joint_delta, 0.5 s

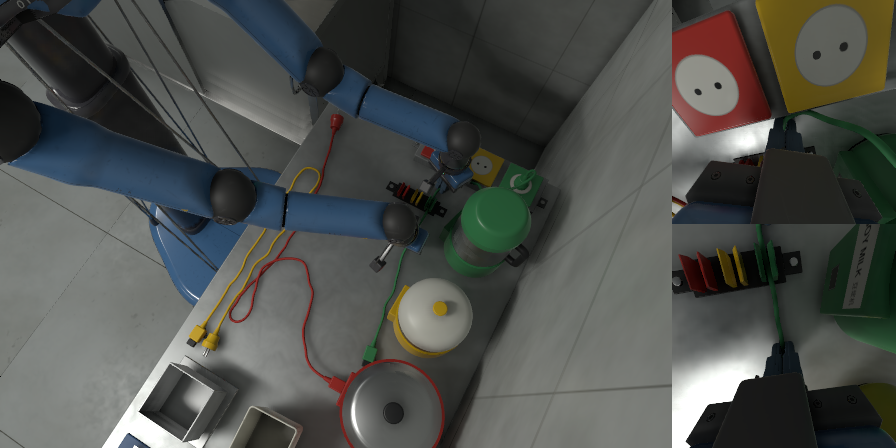R joints -26 44 37 9 -70 -67, 631 92 16, 11 22 -97, 99 1 12, 6. L joints 5 36 53 0 -89 59, 636 261 13, 0 -1 -100, 90 -44 0, 6. Torso joints 711. Base. Camera 701 -285 1174, -20 27 -94, 86 51 -4

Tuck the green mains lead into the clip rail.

R500507487497505499501 L494516471498516238501 B500500500
